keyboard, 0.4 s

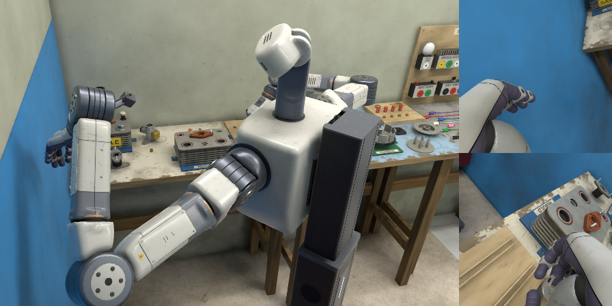R 142 796 1486, 5 100 1, -83 4 -55, 6, tips 17 32 106, 18 62 107, 7 44 75, -10 40 66, -21 39 60. L -321 540 806, 0 100 0, 79 0 -61, 96, tips 15 12 123, 21 -106 124, 4 -106 125, -13 -107 122, -28 -104 102. Base. Camera 879, 2 52 86, 100 -3 0

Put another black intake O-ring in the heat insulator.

R> d36 f9 w7 k1 q17 j1 x1
